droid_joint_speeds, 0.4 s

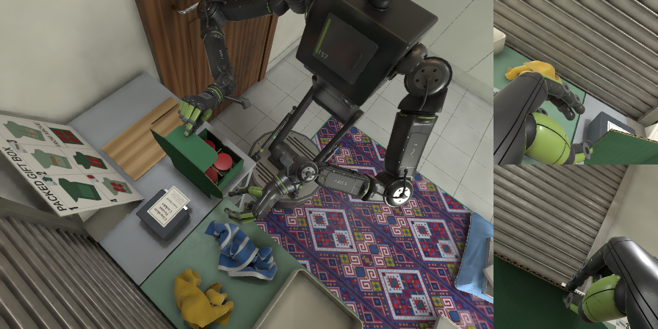R joints 44 53 -73 115 -59 -50 117, 556 -166 243, 88 28 -38, 39 3 92, 0, tips 15 40 124, 17 54 126, 6 45 63, -10 43 56, -22 41 51. L joints 35 32 -50 107 -4 -52 129, 592 60 187, 57 -71 -42, -78 -62 0, 34, tips 15 -22 125, 24 -71 126, 6 -71 126, -10 -41 66, -22 -39 60. Torso joints 456. Base. Camera 732 170 872, -34 -22 -91, -71 69 10

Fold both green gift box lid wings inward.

[0.01, 0.01, 0.00, 0.02, 0.04, 0.00, -0.04, 0.98, -0.001, -0.034, 0.008, 0.000, 0.047, 0.013, 0.000, 0.000, 0.000, 0.000, 0.000, 0.000, 0.000, 0.000, 0.000, 0.00, 0.00, 0.00, 0.00, 0.00, 0.00, 0.00, 0.65, 0.000, 0.000, 0.000, 0.000, 0.000, 0.000, 0.000, 0.000, 0.000, 0.000, 0.000, 0.000, 0.000, 0.000, 0.000, 0.000, 0.000, 0.000, 0.000]
